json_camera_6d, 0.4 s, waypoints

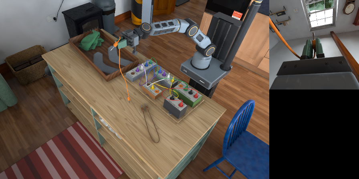R -86 -245 1025, -76 51 -41, 65 55 -52, 13. Base. Camera 1171, 1 -67 -74
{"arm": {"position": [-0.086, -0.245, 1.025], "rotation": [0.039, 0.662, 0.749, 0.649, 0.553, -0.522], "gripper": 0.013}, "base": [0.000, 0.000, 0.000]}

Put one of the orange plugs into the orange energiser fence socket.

{"arm": {"position": [-0.053, -0.235, 1.100], "rotation": [0.123, 0.475, 0.871, 0.647, 0.627, -0.433], "gripper": 0.000}, "base": [0.000, 0.000, 0.000]}
